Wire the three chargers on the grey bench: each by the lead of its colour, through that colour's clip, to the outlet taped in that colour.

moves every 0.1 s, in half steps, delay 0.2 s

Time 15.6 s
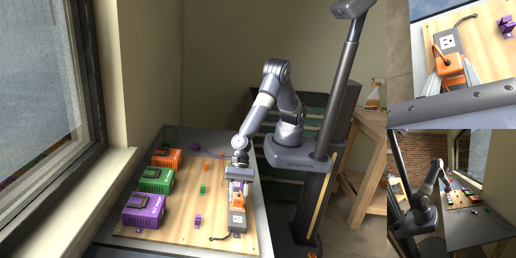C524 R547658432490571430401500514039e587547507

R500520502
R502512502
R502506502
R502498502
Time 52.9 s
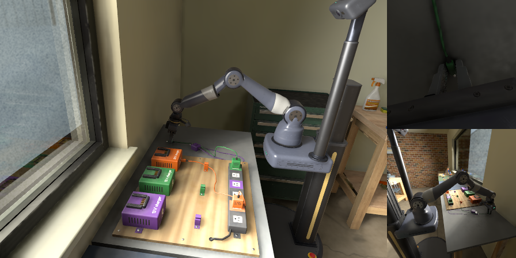C524 R472671576483599501490499401012e554569566

hold
hold
R504494501
R506486501
R513470499498500502500
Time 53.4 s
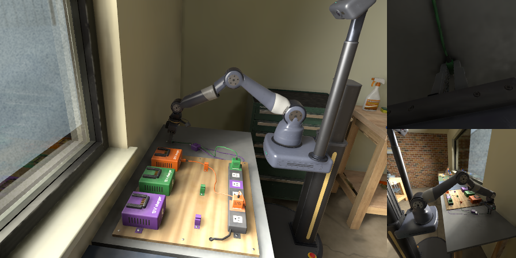C524 R473671576483599501490499401012e554569566

R522458493
R538446486496500501500
R554438479492500500500
R568434470492500500500
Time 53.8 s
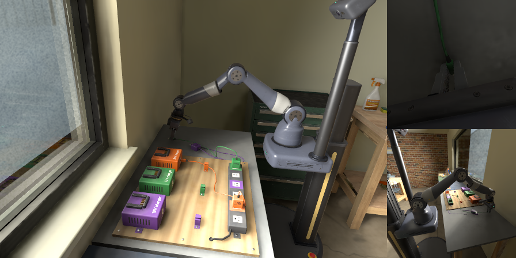C524 R477663575482598499490497401012e558560566

R577434460491500502500
R579438448491500502500
R574442443491500502500
R572444432491500504500
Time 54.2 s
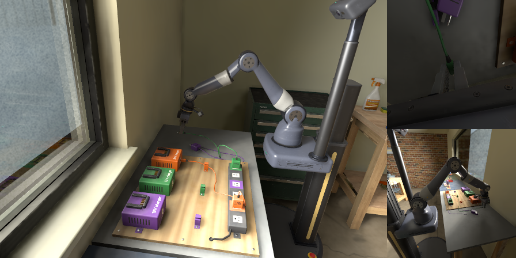C524 R493649566480598493490491401012e572543562

R568448423493500505500
R563454418495500505500
R556460414496500507500
R553464409496500507500
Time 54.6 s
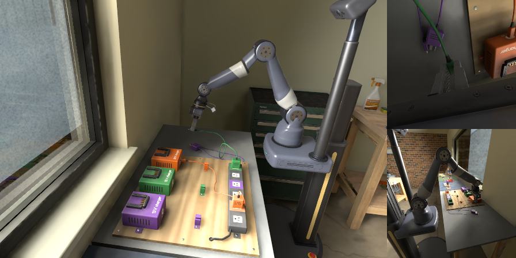C524 R507638550476597489490486401012e588530556

R548468404498502510500
R543472399498502510500
R537478398500502510500
R531484398501502513500
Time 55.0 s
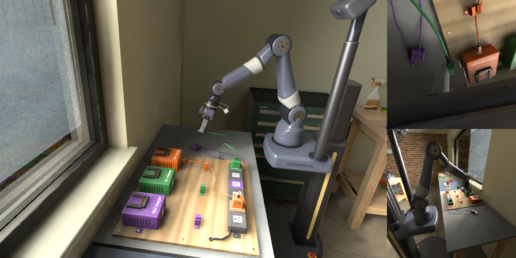C524 R518632530470595488490484402012e601524549

R529488398501500513500
R524492399501500513500
R520496400501502513500
R515504405503504513500
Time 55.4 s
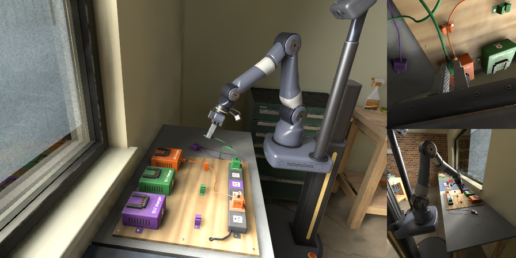C524 R524629507461591490490486402012e606523542

R510510406505504515500
R505516405507502516500
R501524404506504518500
R494536408506504518500
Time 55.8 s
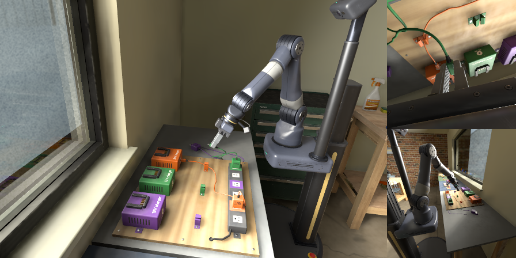C524 R526631487451587495490489401012e605526530

R488546415508504518500
R481558430510504521500
R475566447510504521500
R474562468508504518500
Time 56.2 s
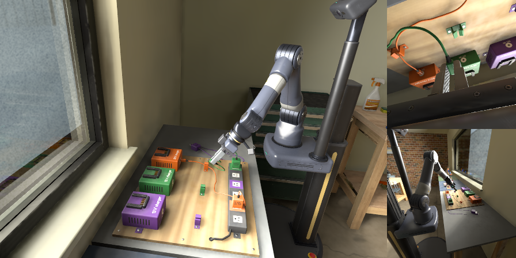C524 R523641468439579503488495401012e599536513

R477552483507504516500
R483536492506502511500
R490522500
R495510503502500502500
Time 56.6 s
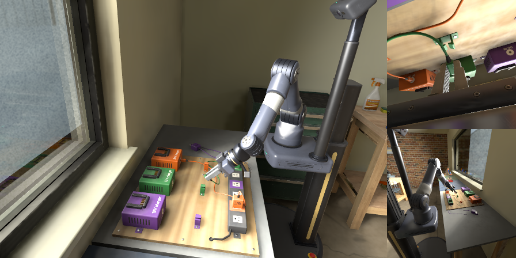C524 R518654463430571510486500401012e593548501

hold
hold
hold
hold
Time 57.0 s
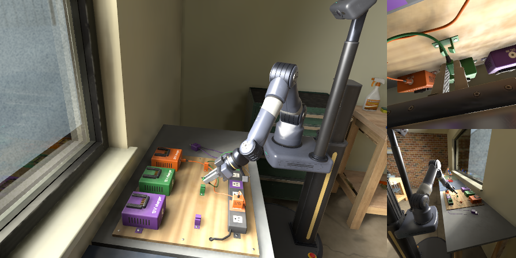C524 R517655463430570510486500401012e592549500

R502498502
R501498504
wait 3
R498502502
R493508503
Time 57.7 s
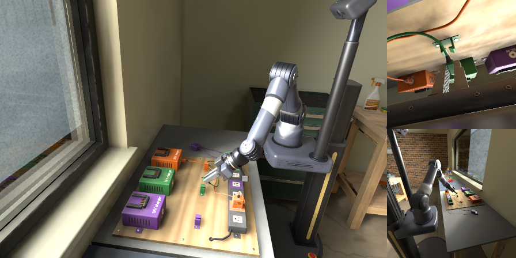C524 R517655463430570510486500401012e592549501

R487516505
R480522506
R474520507498500502500
R470512506
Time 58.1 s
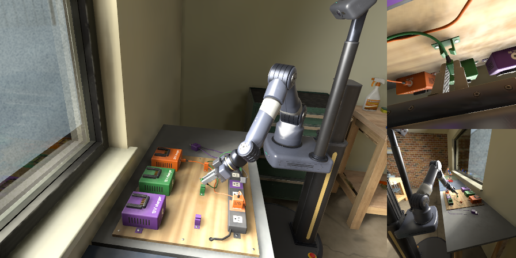C524 R514658464430570510486500401012e590552500

R470508506498500498500
R472506506499500496500
R476508507499500487500
R482514506498500479500
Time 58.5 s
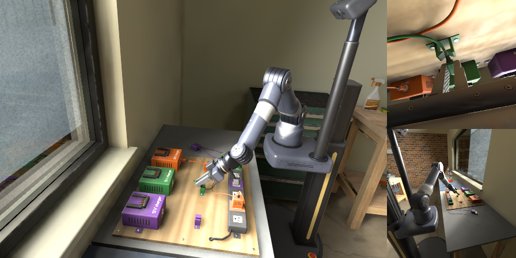C524 R508660464431571509486499401012e586555500

R485518505496498471500
R487516505495494466500
R485512505495492466500
R487508505496490471500
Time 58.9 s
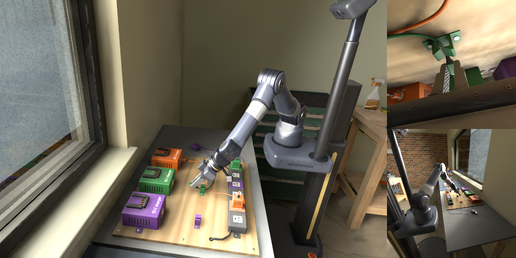C524 R504664465446584507487500401012e580557504

R491504504496490479500
R495500503497492487500
R498500502499496494500
hold
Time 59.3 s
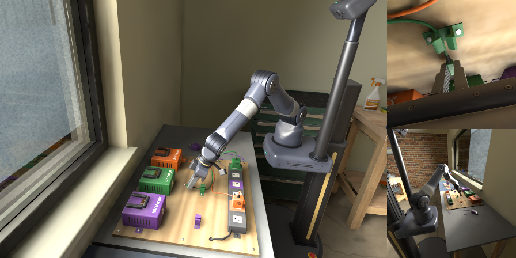C524 R501666466462592501494498400012e576559507

hold
hold
R495496503500498498500
R487494505501494496500
R474492509499490494500
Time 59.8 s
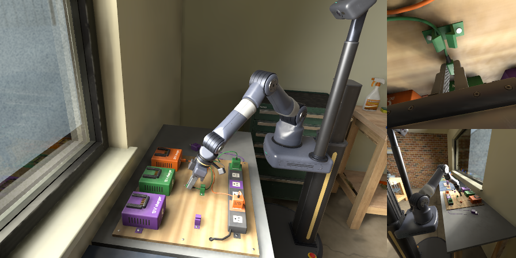C524 R501666466462593501494499400012e575560507

R465488509500490492500
R465486509500496492500
R472486506500500492500
R479488504500504492500
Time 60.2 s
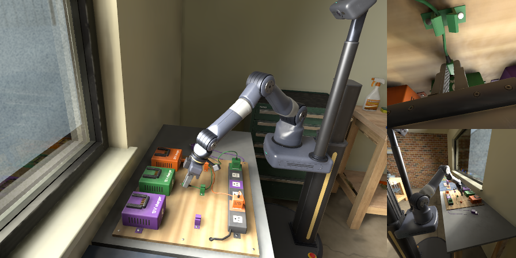C524 R495664467468595499500499400012e571563509

R483492502500506490500
R487496501500510490500
R487496501498514491500
R483496502499514494500
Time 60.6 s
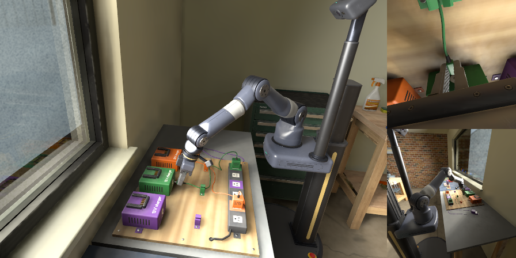C524 R490662467475597500497500400012e567568509

R479498504499512496500
R474498505500510500500
R470500506
R472500506499502504500
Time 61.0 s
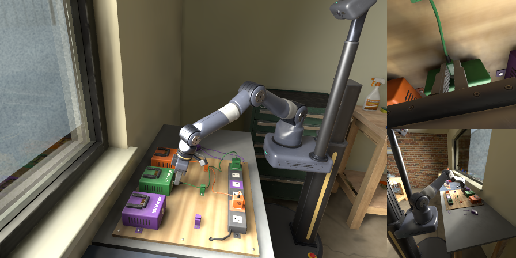C524 R487662467480598502487499401012e564575509

hold
R481500504
R489500504
R498500502
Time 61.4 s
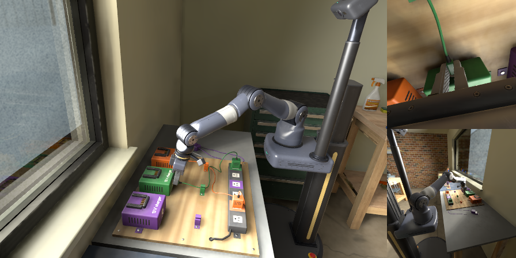C524 R487662467483598503486500401012e564576509

R502500502
R502500502
hold
hold
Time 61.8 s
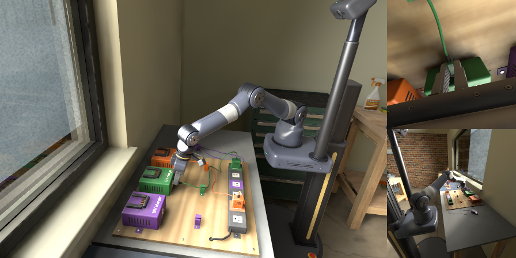C524 R487662467480598502485499401012e565573509

R502500502502500502516
hold
hold
hold
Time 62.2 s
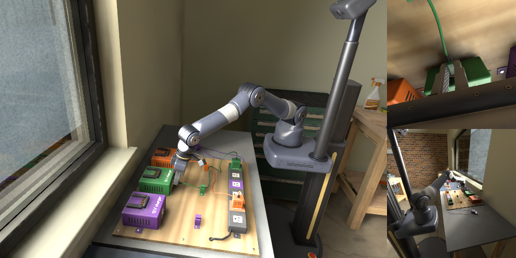C524 R487662467479598503485500401021e565573509

R504492501
R504486501
R509474506498502500540
R515458514498504502540
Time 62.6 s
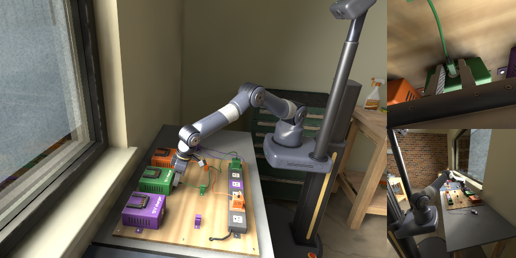C524 R487662467479598503485500401028e565572509

R521446527495506503540
R529440545494510507532
R536446567494514507500
R543454585494516509500
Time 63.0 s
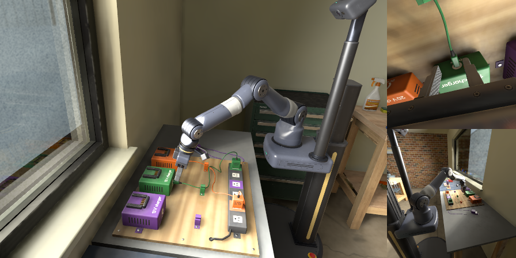C524 R491653471477597501482497402052e570560513

R544470596496516509500
R543482602500516510500
R542490606504518511500
R542494608505518513500
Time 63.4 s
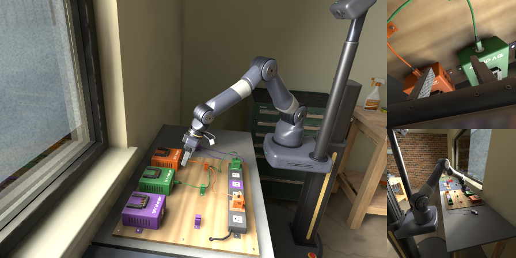C524 R499644489470596500471491405070e580542525

R542498608509518514500
R539500609511518515500
R536504606513518515500
R535508602515518516500
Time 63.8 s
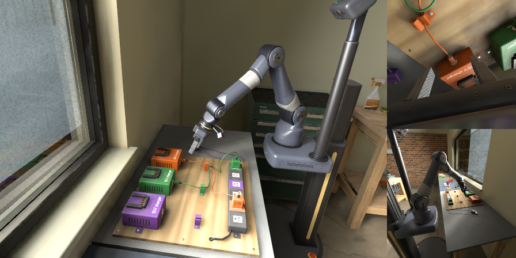C524 R508644512461592510459492409070e589533534

R532510595515518516500
R527510590517516516500
R521512580517514516500
R517516571517514516500
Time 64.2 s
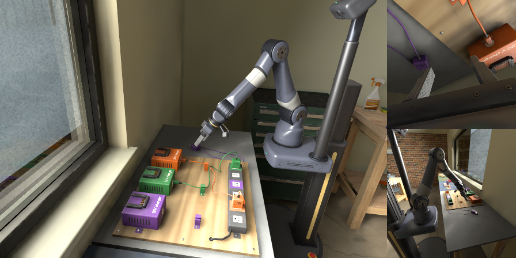C524 R516646536452584526447497415070e592530539

R512518564515514516500
R507518553513510513500
R504516538510508510500
R501512523507506506500
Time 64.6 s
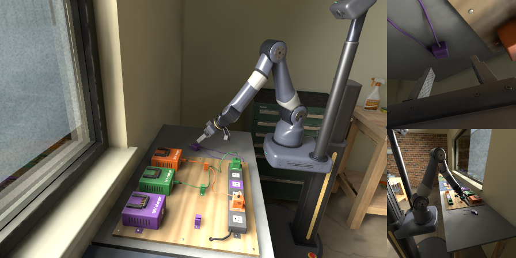C524 R518649549447575539441499420070e588532539

R501506513503502503500
hold
R502500502
hold
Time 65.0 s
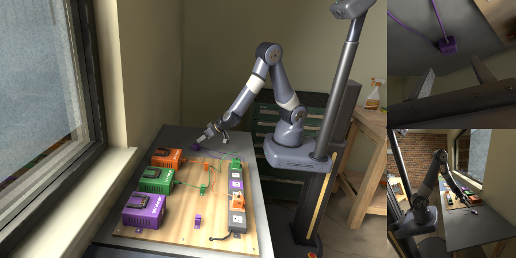C524 R518652553445571543438500421070e585534539

hold
R497506503500502500494
R492514508
R484528517500504500500
R479542522500506502500
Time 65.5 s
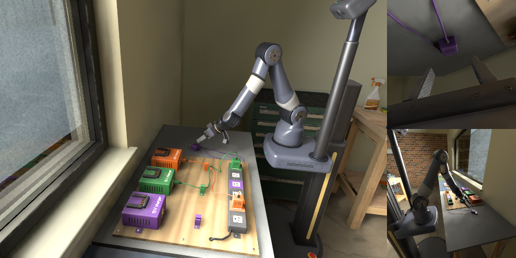C524 R518653553445571544438500422064e583535539

R474548523500508502500
R474548525500506500500
R477538522500504500500
R482528518
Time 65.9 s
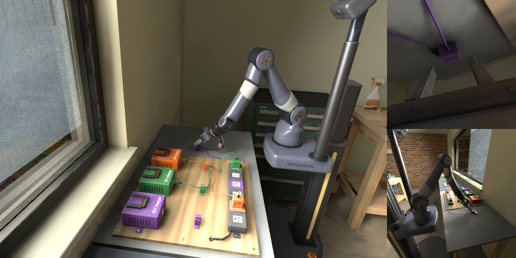C524 R512662558447571546434500425064e573543539

R489516512
R494508507
R499502504
hold
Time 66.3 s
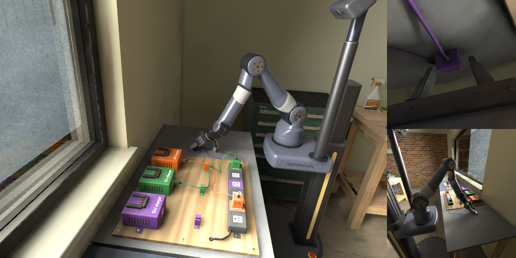C524 R509668561448571547433500425064e569547540

hold
R502498500500500500460
R502498500500500500460
R502498500500500500460
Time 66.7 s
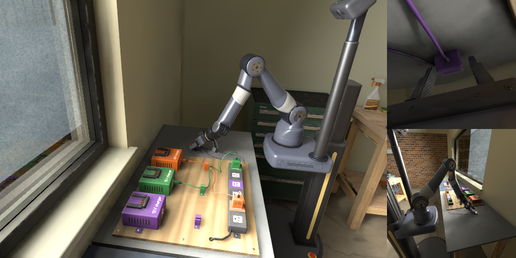C524 R508668561448571547433500425059e569547540

R502498502500500500460
R502498502500500500460
hold
hold
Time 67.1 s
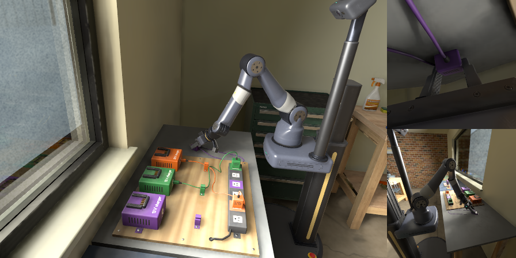C524 R508668561448571547433500425039e569547540

hold
R502494500
R502486500498500502500
R504472499496502501500
R509458498492502500500
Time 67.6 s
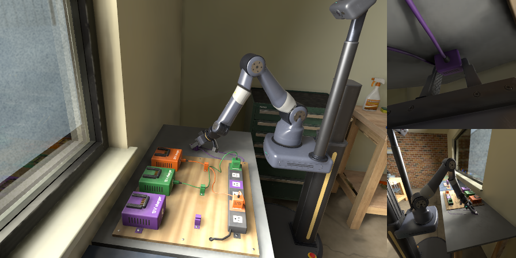C524 R508667561447571547433500425039e570546541

R513442495486504499500
R518432492482506498500
R521428486478506497500
R524430483476506497500
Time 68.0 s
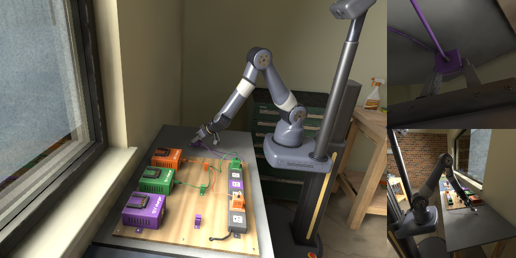C524 R511655560449576541431493428039e580537544

R528432477474508496500
R532434474474510496500
R536438467472510496500
R539440462473510494500
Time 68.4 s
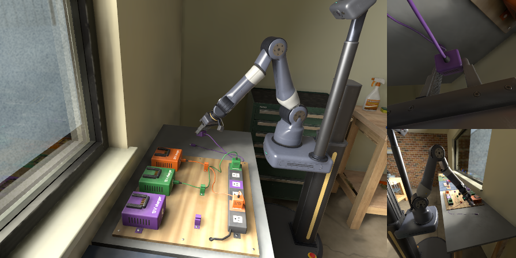C524 R518639554454584527426480436039e597526548

R545438453471510494500
R551438444467512493500
R556442432465512490500
R558448425465514490500
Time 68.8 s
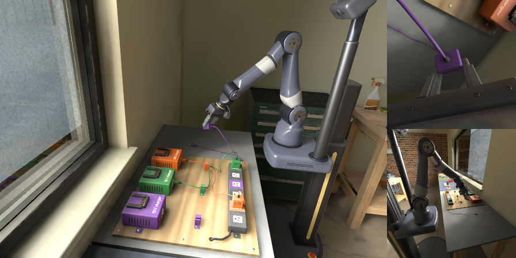C524 R528626543460591511420471448039e613520550

R559454419465514490500
R560462413464514488500
R559472409464514486500
R558482404464514486500
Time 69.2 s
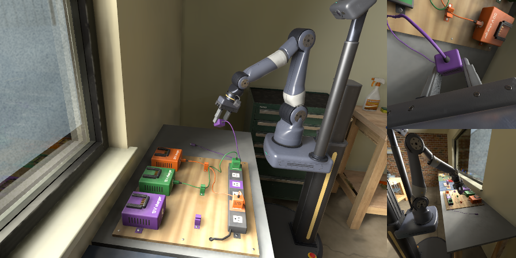C524 R538617527466594494414466462039e627518553

R556492402464514486500
R553504401467514484500
R547516398467514482500
R538528400467514482500
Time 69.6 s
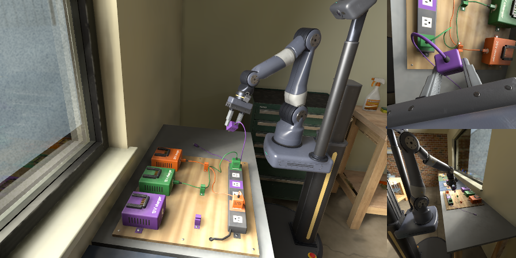C524 R550615506473593473407468480039e631517553

R530540408467514482500
R521548414469514483500
R513554423471512483500
R504558435473510484500
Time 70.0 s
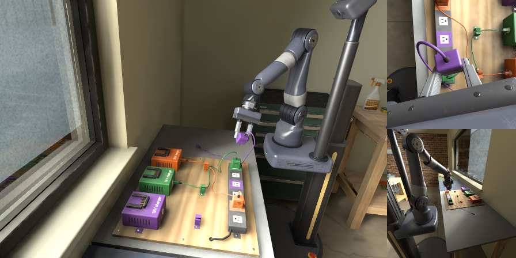C524 R557623486481587454403477497039e623518548

R495562448477510485500
R489562459479510485500
R485562466479508485500
R483558474481508485500
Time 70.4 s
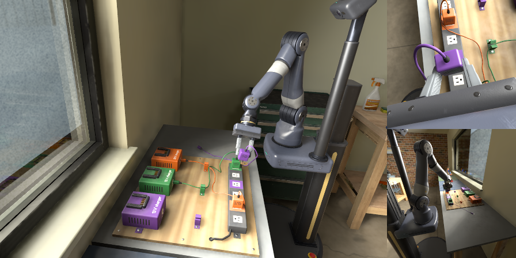C524 R556635473486579441401488508039e609523538

R484550480484506488500
R485540484486504491500
R490528490489504494500
R495516497495504497500
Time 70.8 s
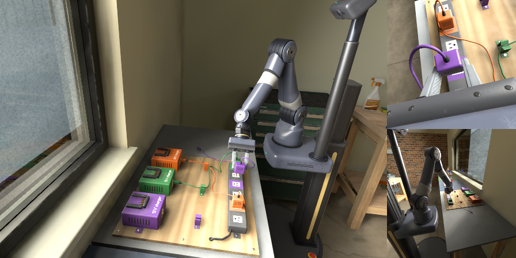C524 R553646468490572432401499513039e594531530

R498506500498502498500
hold
hold
hold
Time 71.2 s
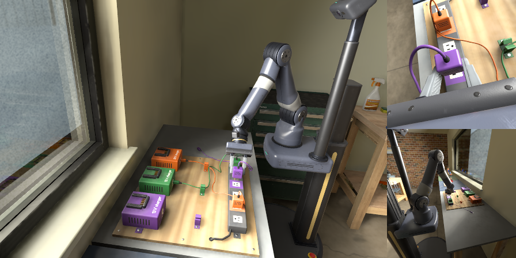C524 R552649467491571430401501515039e592533529

R502508502
R502516502
R502522502
R502522502
R502524502
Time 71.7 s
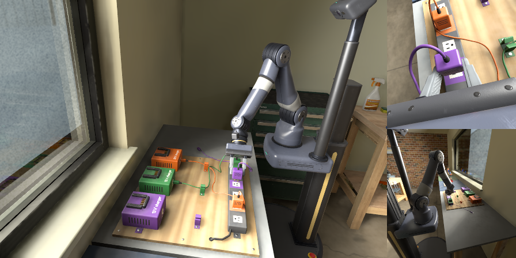C524 R552651467491571430401501514039e589535527

R502524502
R502528502
R502532502
R502530502500500500500
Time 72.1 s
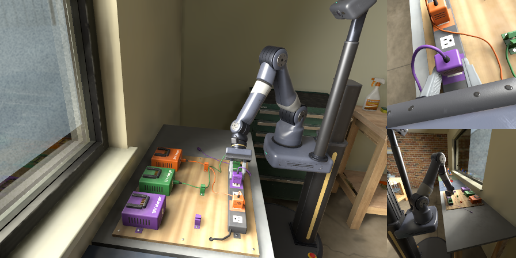C524 R552657467491571430401501514039e586538525

R500528502
R502518502
R502514502
R502506502
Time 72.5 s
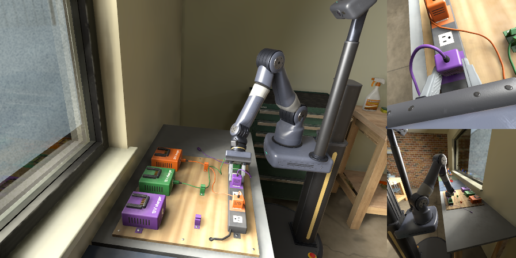C524 R552658467490569429401501514039e584539525

R502500502
R502496502
hold
hold
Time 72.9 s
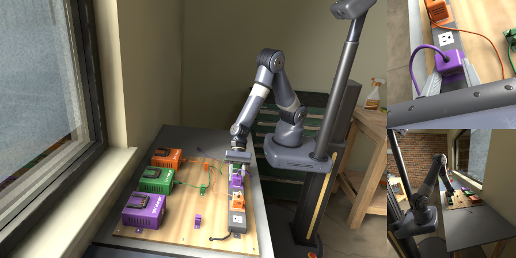C524 R552658467490570429401501514039e585539525

R502496502500500500525
hold
hold
hold
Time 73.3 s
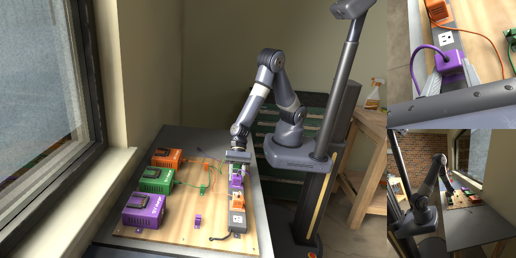C524 R552658467491571430401501514044e585539525

hold
hold
hold
R501494506
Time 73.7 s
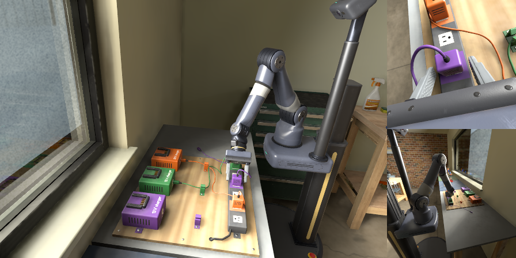C524 R552658467491571430401501514064e585539525

R501486513
R503470523
R505456532
R508438537
R506422538
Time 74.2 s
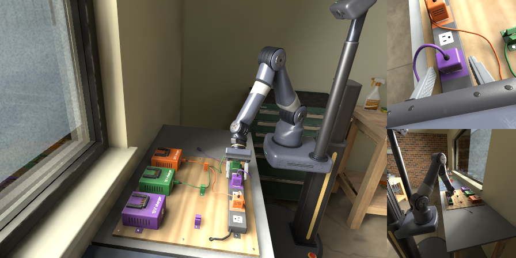C524 R552654470491571430401501514064e589534530

R507418534
R504424528
R504446519
R501466513
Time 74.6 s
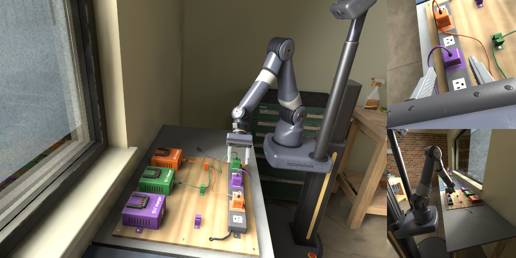C524 R553638478490571430401501514064e602525540

R501484504
hold
hold
hold
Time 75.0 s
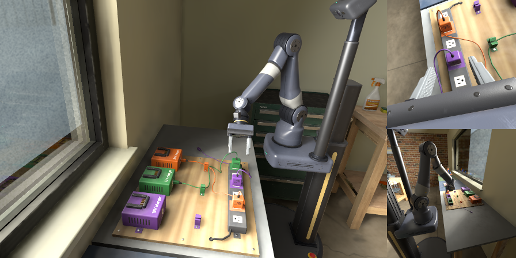C524 R553631480491571430401501514064e606523542

hold
B500501500
B498507500
B495518500
R502500498502500500500 B492532500
